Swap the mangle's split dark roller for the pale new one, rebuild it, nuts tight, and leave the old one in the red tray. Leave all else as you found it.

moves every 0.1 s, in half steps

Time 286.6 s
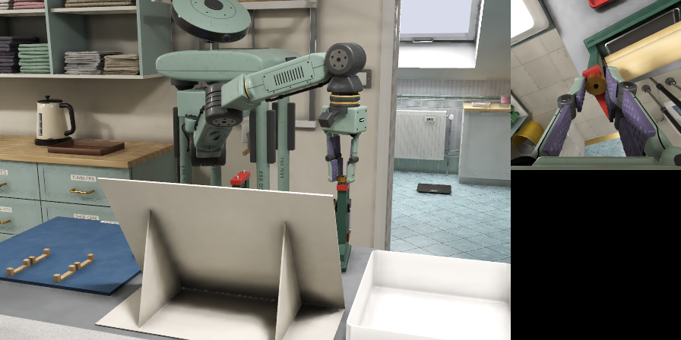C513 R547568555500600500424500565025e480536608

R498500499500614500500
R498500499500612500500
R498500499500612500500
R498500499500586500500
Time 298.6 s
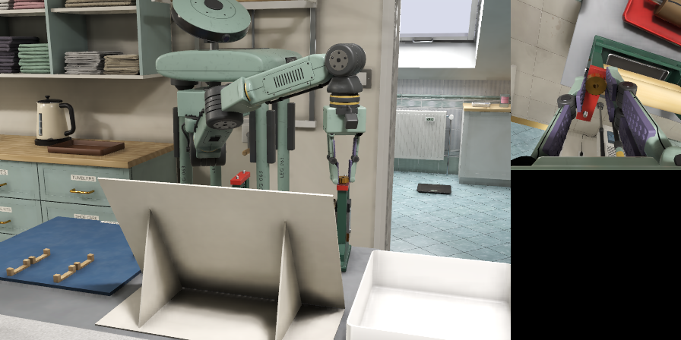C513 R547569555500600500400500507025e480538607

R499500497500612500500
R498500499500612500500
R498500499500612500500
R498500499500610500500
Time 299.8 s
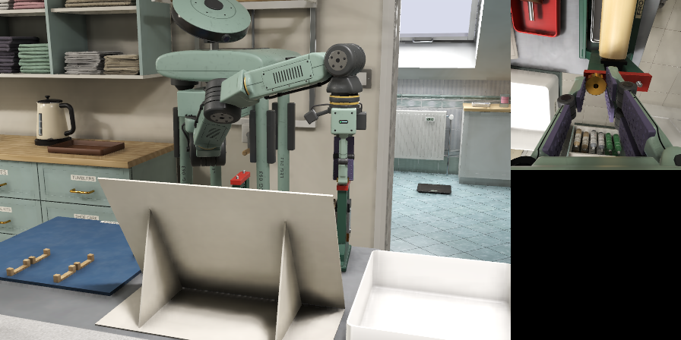C513 R547569554501600500518500598025e480534609

hold
R498500499500498500500
hold
R502500501500492500500
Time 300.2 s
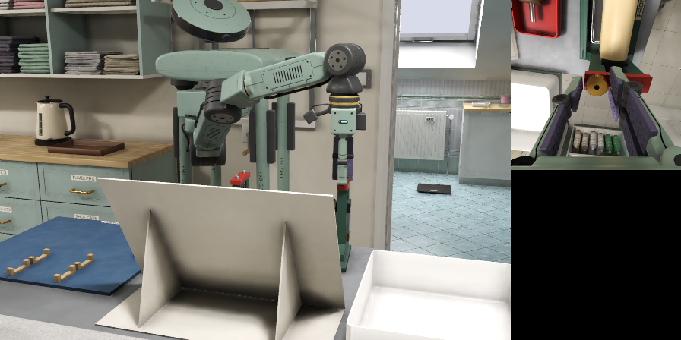C513 R547569554500600500517500599034e480534609

R502500501500454500500
R500500500500410500500
R500500500500392500500
R500500500500390500500
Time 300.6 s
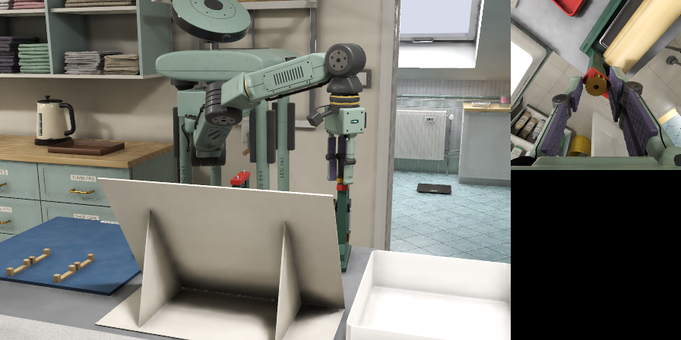C513 R547569554500600500462500593034e480536608

R500500500500392500500
R500500500500388500500
R500500500500390500500
R500500500500390500500
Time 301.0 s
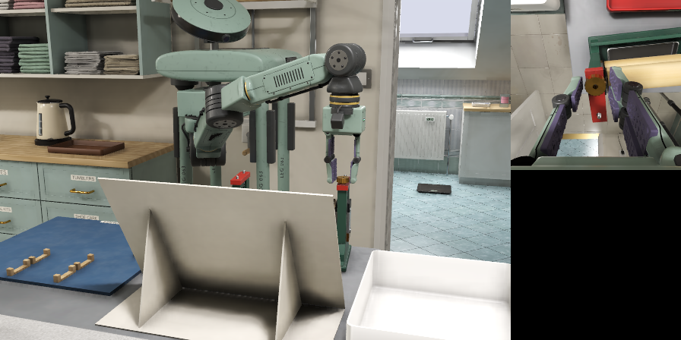C513 R547569554500600500403500523034e480537607

R500500500500390500500
R500502500500392500500
R500500500500390500500
R500500500500390500500
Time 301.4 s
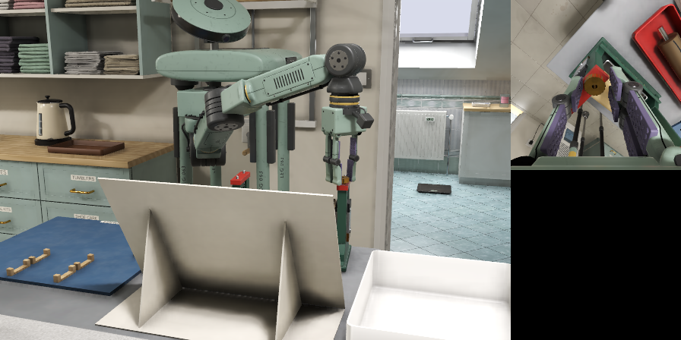C513 R547569554500600500418500443034e480539606

R502500501500388500500
R500502500500390500500
R500500500500392500500
R500500500500390500500
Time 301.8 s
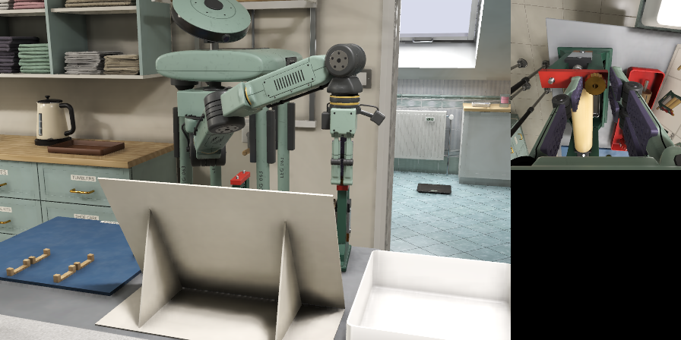C513 R547569554500600500488500401034e480540606

R500500500500390500500
R500500500500390500500
R500500500500390500500
R500500500500390500500
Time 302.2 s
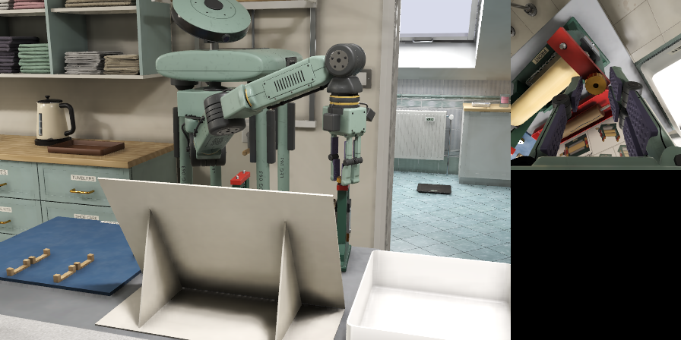C513 R547569554500600500566500425034e481542605

R500500500500390500500
R500500500500390500500
R500500500500390500500
R500500500500392500500
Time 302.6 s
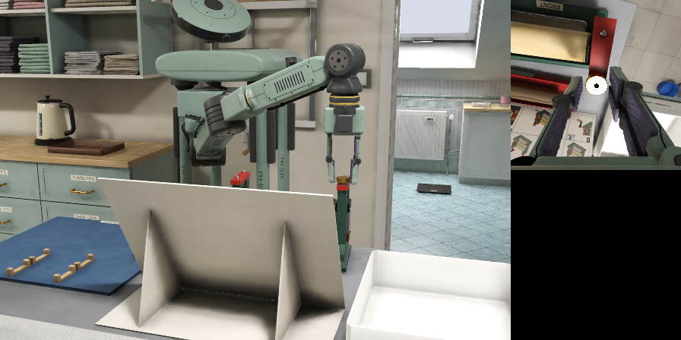C513 R547569554500600500600500499034e481543605

R500500500500390500500
R500500500500396500488
R500500500500436500500
hold
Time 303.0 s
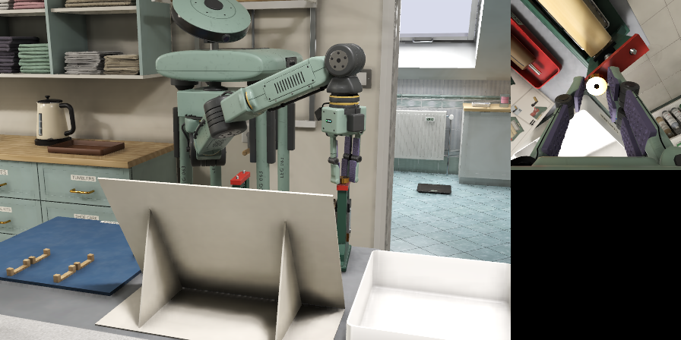C513 R547569554500600500583500555029e481543605

hold
R498500499499508502495
R498500499499546502500
R498500499500586500500
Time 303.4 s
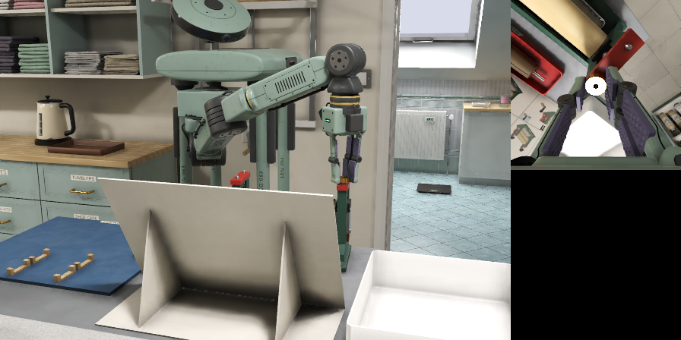C513 R547569555500600500594500535025e481543605

R498500499500602500500
R498500499500604500500
R498500499500606500500
R498500499500608500500
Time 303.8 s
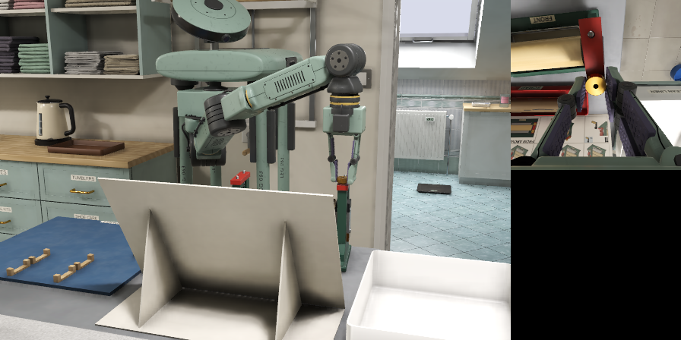C513 R547569555500600500591500458024e481542605

R498500499500606500500
R498500499500606500500
R498500499500606500500
R498500499500604500500
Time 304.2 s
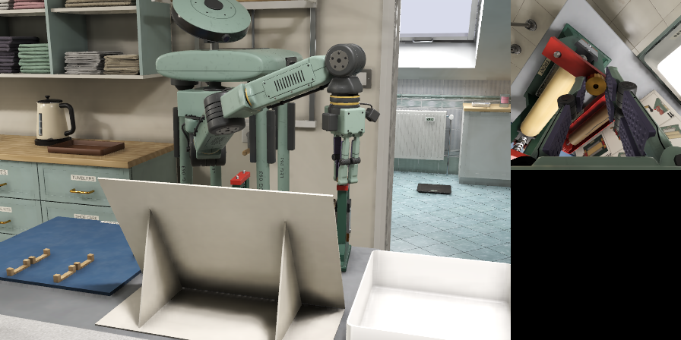C513 R547569554500600500532500405024e480541605

R498500499500604500500
R498500499500606500500
R498500499500608500500
R498500499500604500500
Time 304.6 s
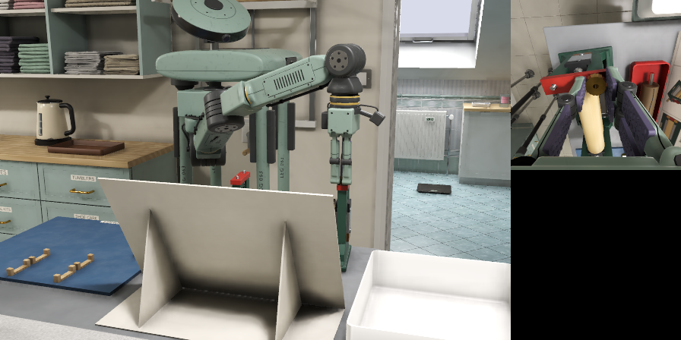C513 R547569554500600500454500411024e480540606

R498500499500606500500
R498500499500608500500
R498500499500606500500
R498500499500606500500
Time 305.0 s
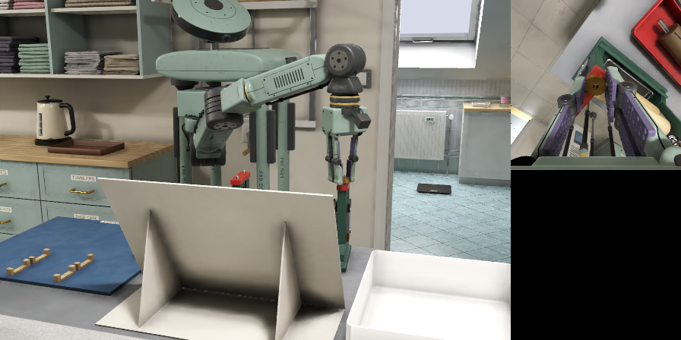C513 R547569554500600500404500472024e480539607

R498500499500606500500
R498500499500604500500
R498500499500606500500
R498500499500604500500
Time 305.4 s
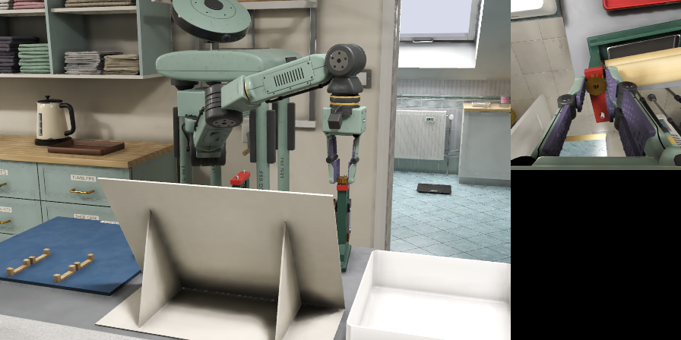C513 R547569554500600500414500550024e480537607

R498500499500586500500
R498500499500568500500
R498500499500562500500
R498500499500562500500
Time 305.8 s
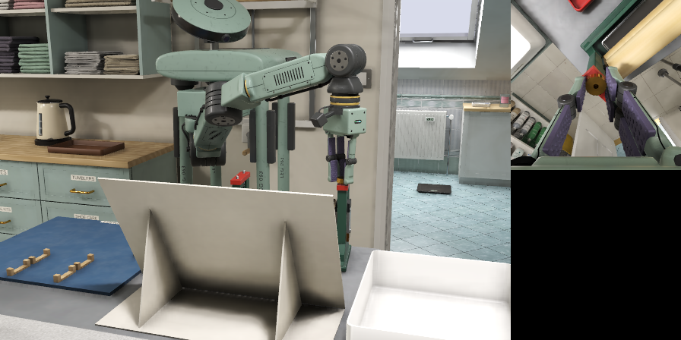C513 R547569554500600500451500587024e480536608

R498500499500560500500
R498500499500558500500
R498500499500536500500
R500500500500514500500
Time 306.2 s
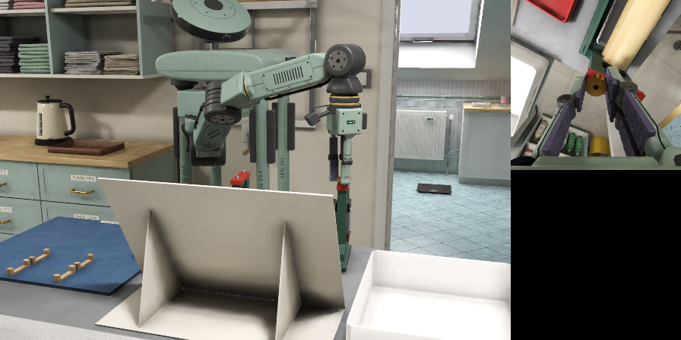C513 R547569554500600500481500598025e480535608

hold
hold
R501500498500502500511
hold
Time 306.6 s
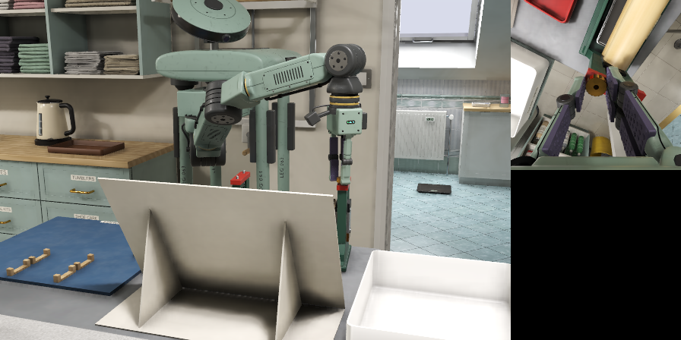C513 R547569554500600500482500598029e480535609

hold
hold
R499498502
R499486502
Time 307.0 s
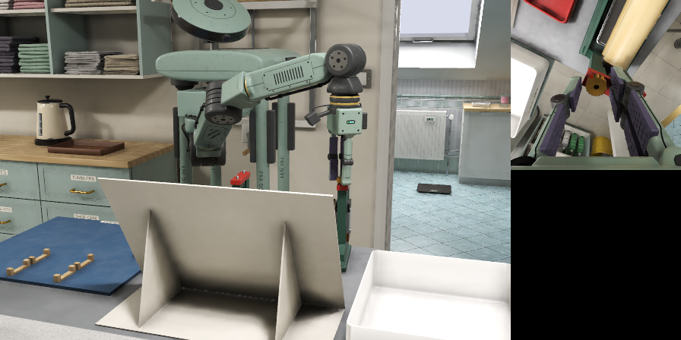C513 R547568554500600500482500598036e480535609

R496470502500498500504
R482460510500490500500
R461458519500480500500
R430470531500468500500
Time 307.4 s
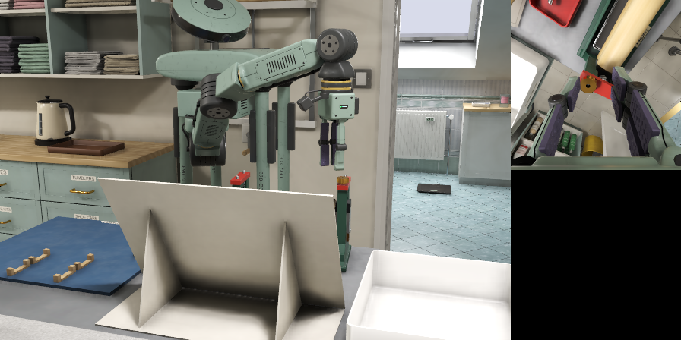C513 R541560557500600500471500596040e477531610

R408486545500458500500e374490497
R393494550502452501500e364508498
R389496550503448499500e371508509
R387498554503446499500e373508522
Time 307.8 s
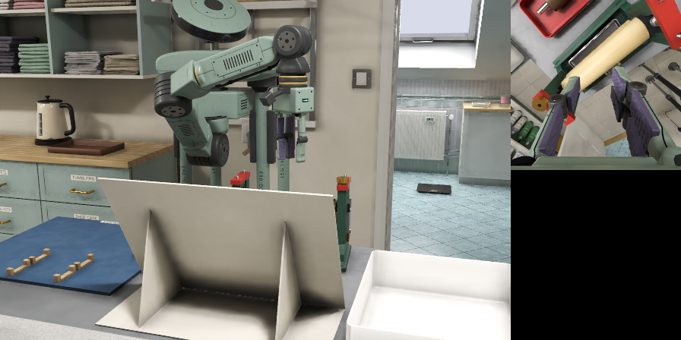C513 R517559568500600499438501579040e448530611

R386498555502446501500e381512527
R387498554503448502500e391520531
R387500554503448502500e395522540
R389502553503448502500e402522547
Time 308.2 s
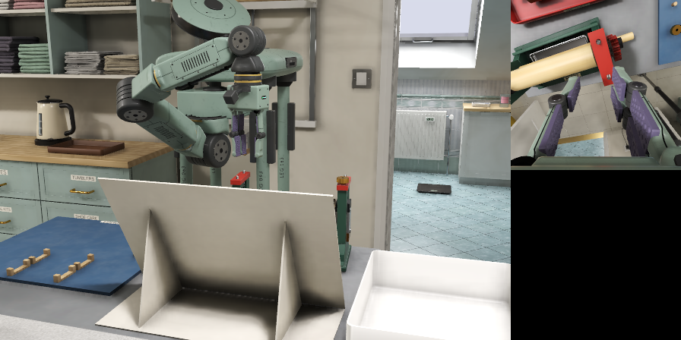C513 R493559580500600499413501549040e423534618

R387504554502446501500
R390518551503446499500e406536556
R394536549503448502500e410526572
R401556546503448502500e414522586
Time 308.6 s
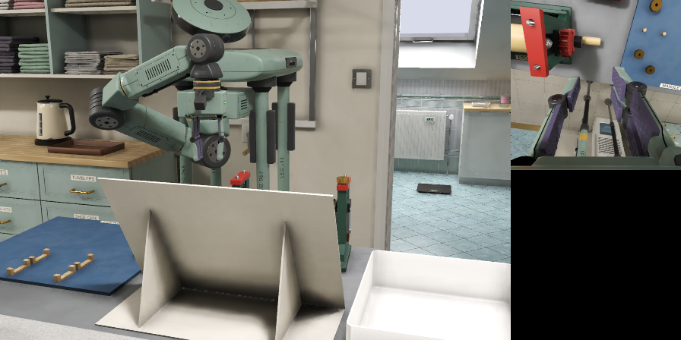C513 R469564591500600499401500510040e401540632

R409572544502446501500e421526590
R415580540502446501500e430530591
R415584540502448501500e437530598
R416584539502448501500e446532598
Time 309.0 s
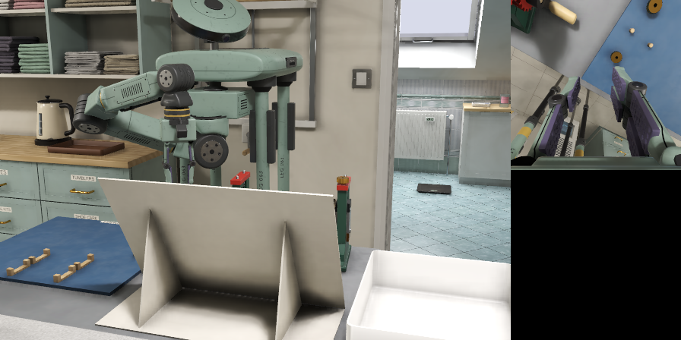C513 R450582600500600499405500470040e385547653

R419584538502448501500e458528598
R425584537502450501500e465532593
R431584534500452500500e473536584
R452574522500464500500e482534557
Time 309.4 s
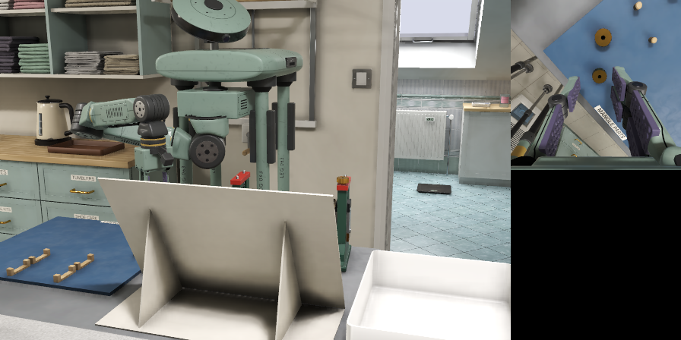C513 R434601607500600500422500438040e376554673

R474558512500478500500e488536528
R491532504
R497508501500498500500
hold
hold
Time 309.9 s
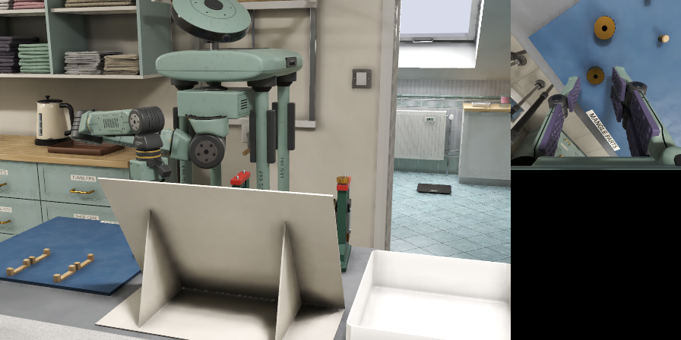C513 R432607608501600500426500432040e375560677

R500526500
R502548501
R502540501
R500516500
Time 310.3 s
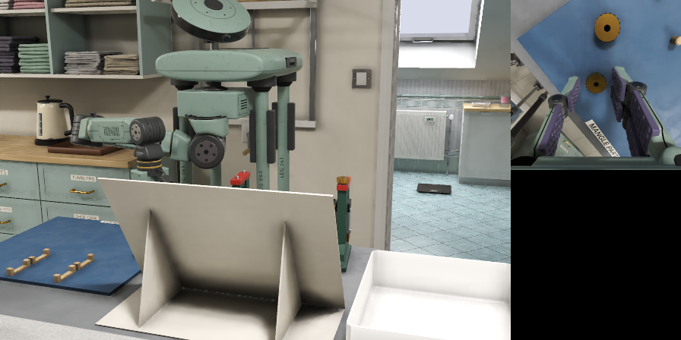C513 R432613608501600500426500433040e374563677

R500504500
hold
R500500500502500501483
hold
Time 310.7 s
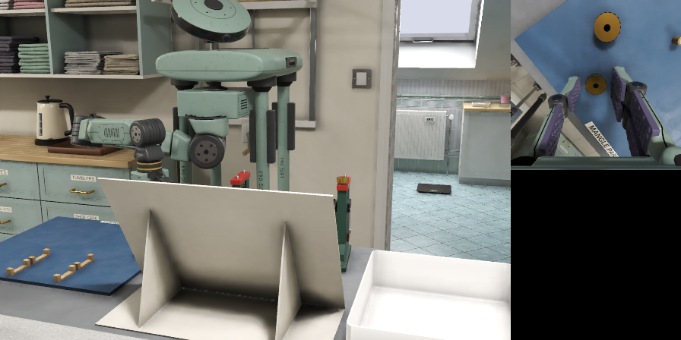C513 R432615608500600500426500433040e374563677

hold
hold
hold
R500500500500500500497
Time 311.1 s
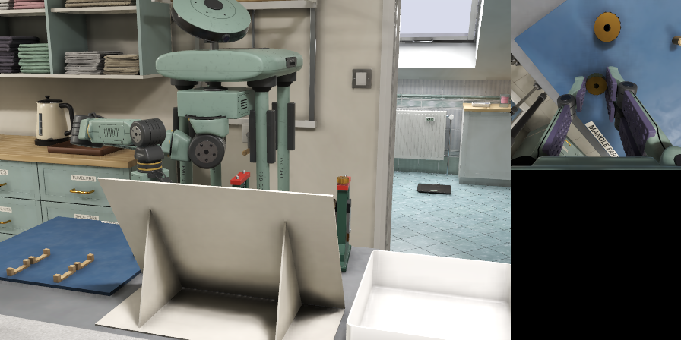C513 R432615608500600501426500433025e374563676

hold
hold
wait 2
R507466497500490500500
R515430495500478500500
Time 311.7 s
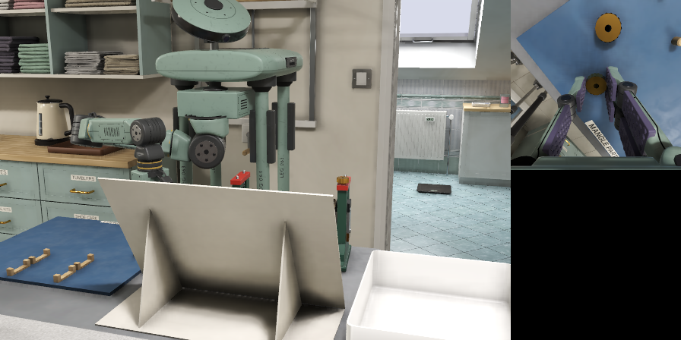C513 R432614608500600501427501432025e374562676

R535408488500456500500e516448465
R556402480500434500500e526432448
R574402474500424500500e532440426
R582406472500422500500
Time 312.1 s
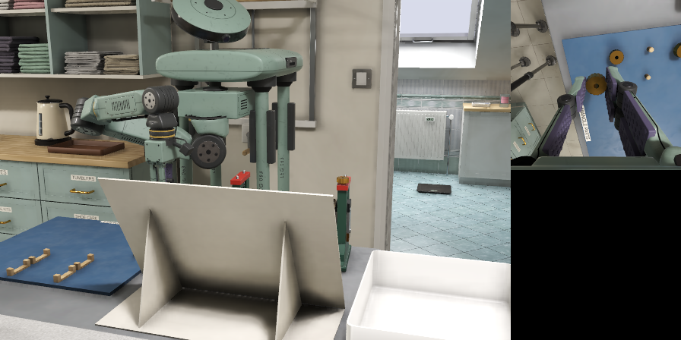C513 R443591604500600500464500407025e380549665

R587408471500420500500
R587410471500422500500
R587412471500422500500
R587418471500424500500
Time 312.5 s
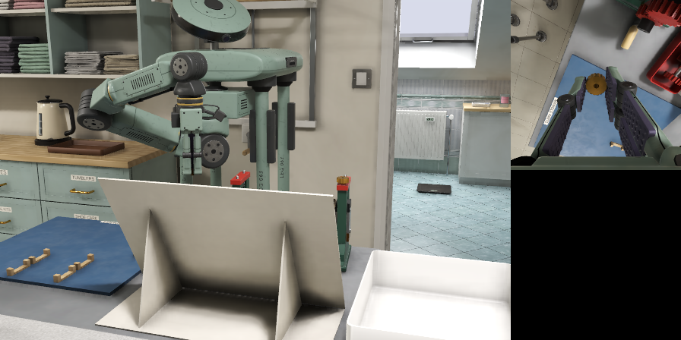C513 R460573599500600500516500401025e391542644

R599428466500420500500
R609446462500422500500
R617470460500422500500
R620490459500422500500
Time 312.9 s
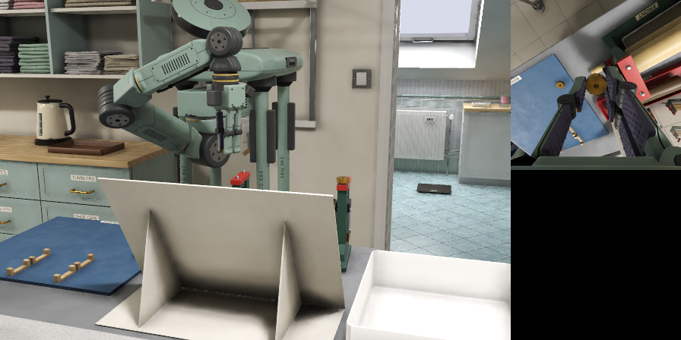C513 R485559590500600500574500432025e412538623

R621500458500422500500
R623502457498422499500e611504438
R623504457498422499500e615500452
R620504459498424499500e615500464
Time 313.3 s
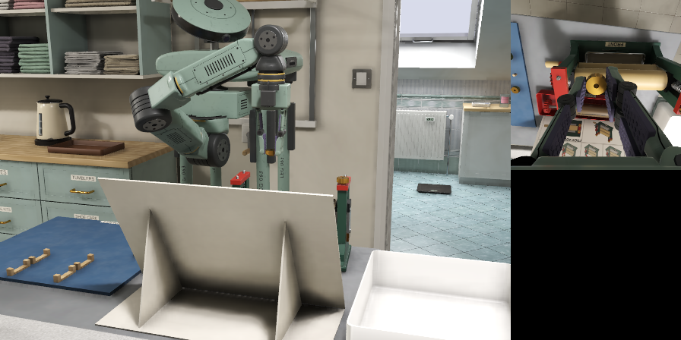C513 R512558581499600501599501485025e437539609

R623504457498422499500e621500472
R623504457498422499500e624498483
R620508459498424499500e623502492
R610516460497430498500
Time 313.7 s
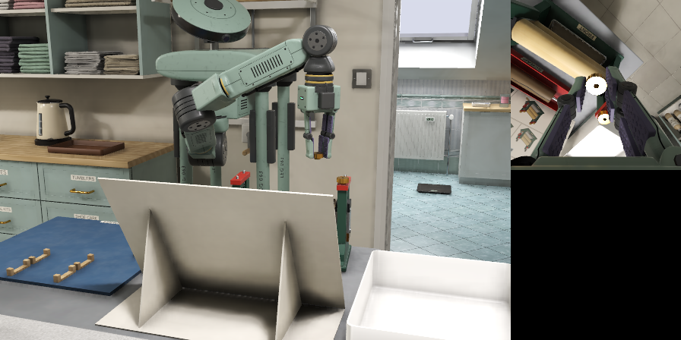C513 R538559573499600502590500543025e465538605

R580532471497450498500
R551540481497472498500
R522528490498488499500
hold
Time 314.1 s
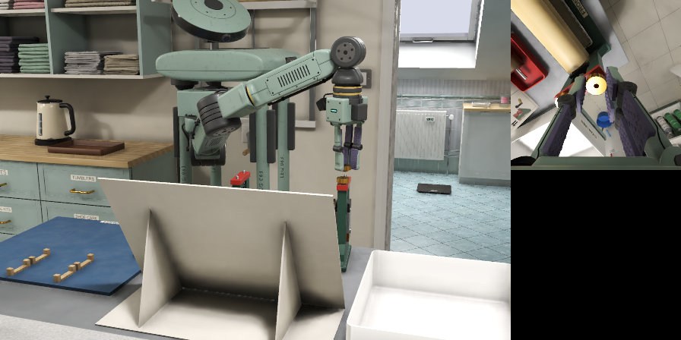C513 R551565569499600501577500564025e477542604

R501502498
R501500498498500499500
hold
R498502499
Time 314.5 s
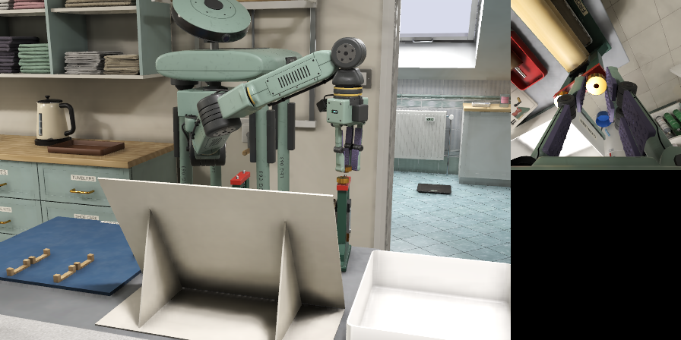C513 R551566569500600500577500564025e477542604

R498504496
R499506497
R500508500
R500510500
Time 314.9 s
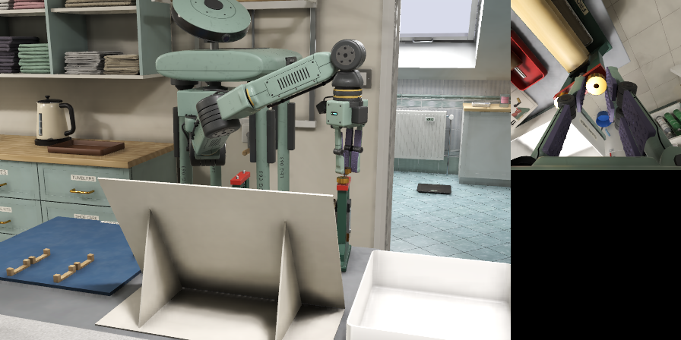C513 R551567568500600500577500564025e477543604

R500508500500508500500
R500506500500548500500
R500502500500590500500
R501502498500606500500
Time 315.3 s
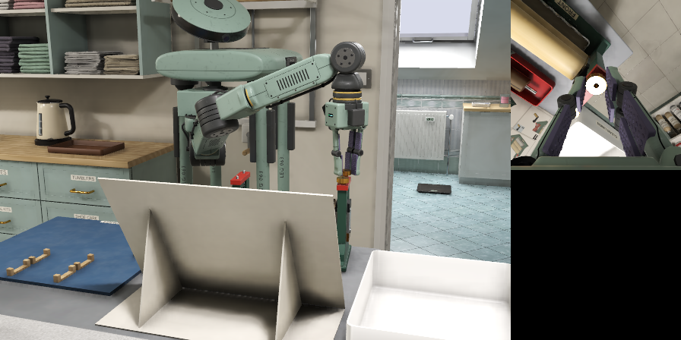C513 R551568568500600500594500534025e476542604

R501502498500610500500
R501502498500610500500
R501502498499614502500
R501502498499614502500
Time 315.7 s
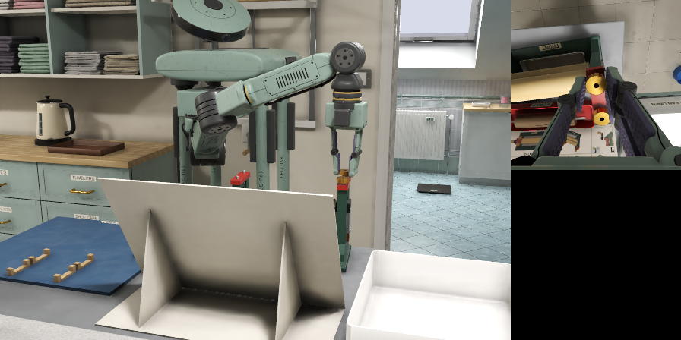C513 R551568568500600500588501452025e475540605

R501502498498612499500
R501502498498608499500
R501502498500608500500
R502502497500606500500
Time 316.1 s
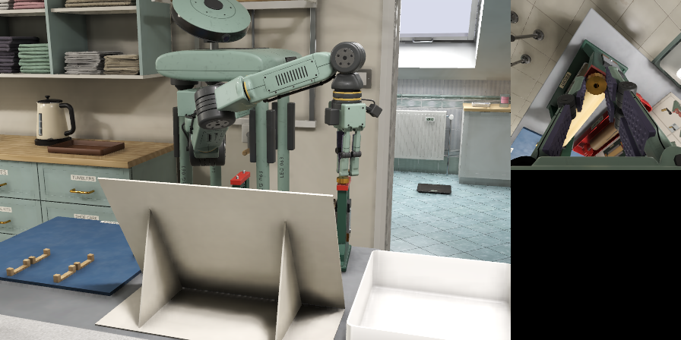C513 R551568569500600500522500403025e475537606

R502502497498606499500
R500502496498606499500
R500502496500606500500
R500502496499606502500
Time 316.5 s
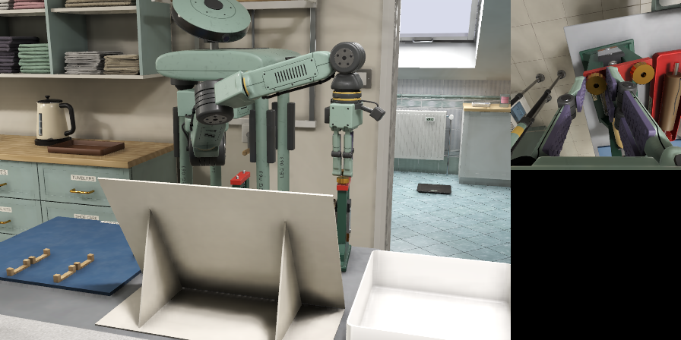C513 R551568569500600501445501416025e474534608

R500502496499608502500
R500502496498608499500e500498500
R500502496498608499500
R499502497500608500500e499496502
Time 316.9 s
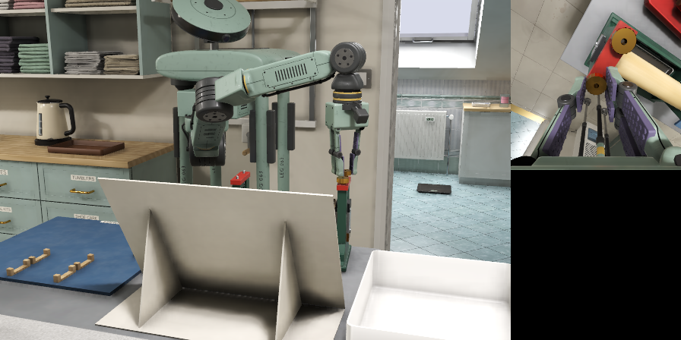C513 R551568569500600500401500483025e474533609

R499502497499606502500e501504498
R499502497499604502500
R498502496500606500500e499496502
R498502496500606500500e498504496
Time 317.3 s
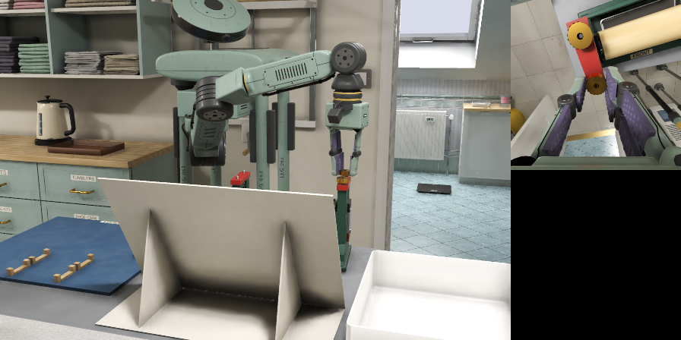C513 R551568569500600500414500551025e474533609

R499502497499606502500
R499502497499606502500
R498502499500602500500
R498502499500560500500
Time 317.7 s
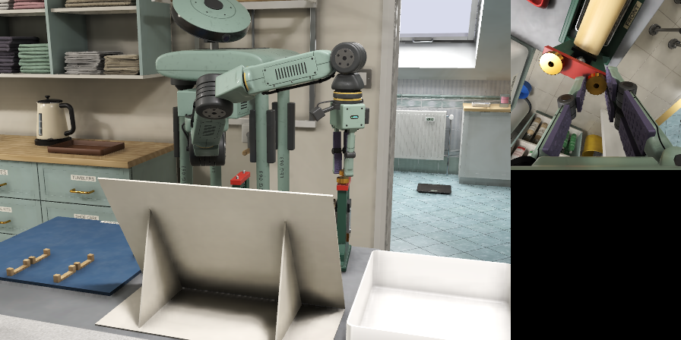C513 R551568568500600500487500599025e474531610

R498502499499520502500
hold
R498502499500500500500
R498502499500500500509
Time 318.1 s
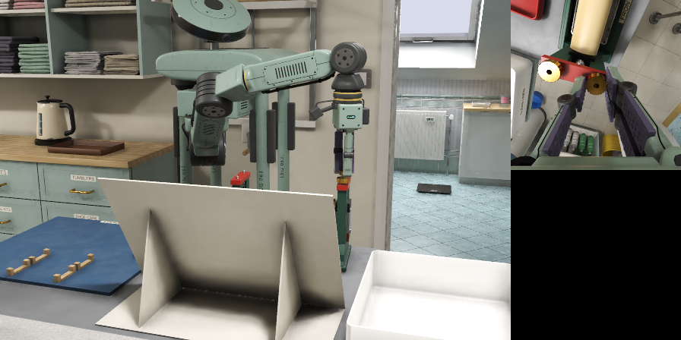C513 R551568568500600500496500600025e474530610

hold
hold
hold
R502500501500492500500
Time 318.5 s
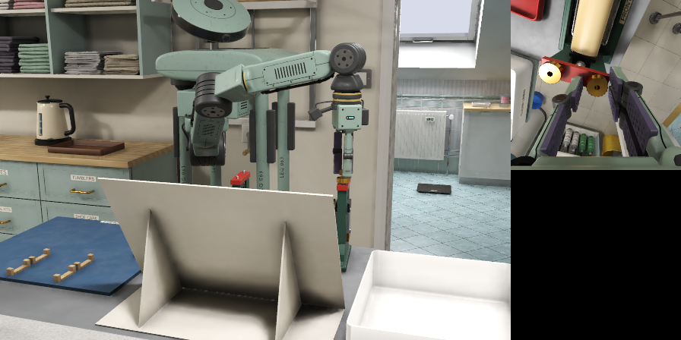C513 R550568568500600500496500600034e474530610

R502500501500452500500
R500500500500410500500
R498500499500390500500
R500498500500390500500
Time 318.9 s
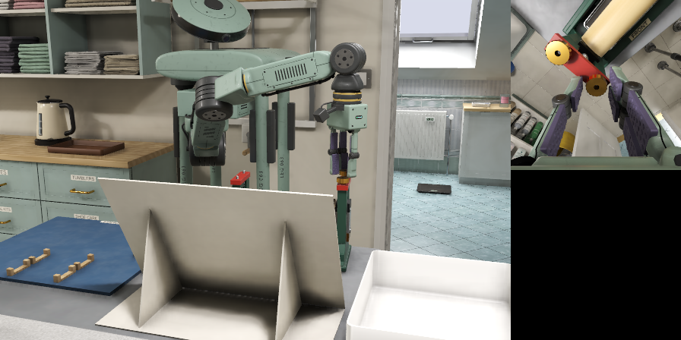C513 R551568568500600500442500581034e474533608

R500500500500390500500
R501500498500388500500
R500500500500388500500
R502500501500388500500
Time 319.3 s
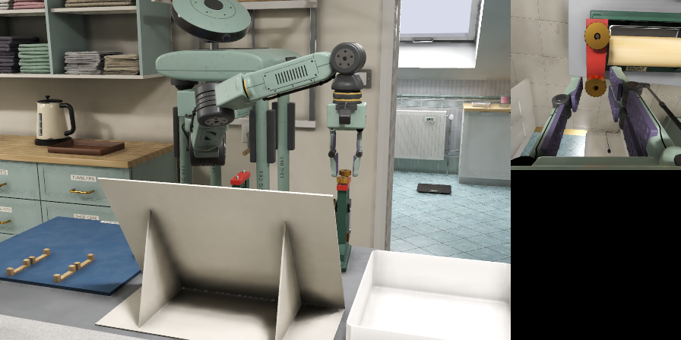C513 R551568568500600500401500511034e474536607

R500500500500386500500
R500500500500388500500
R500500500500390500500
R500500500500390500500
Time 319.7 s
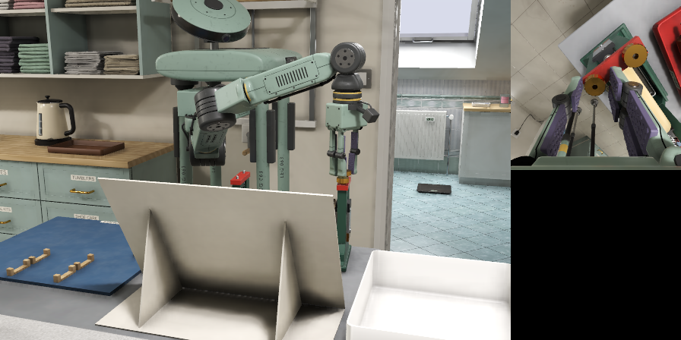C513 R551568568500600500426500432034e475539605

R500500500500386500500
R500500500500388500500
R500500500500390500500
R500500500500388500500
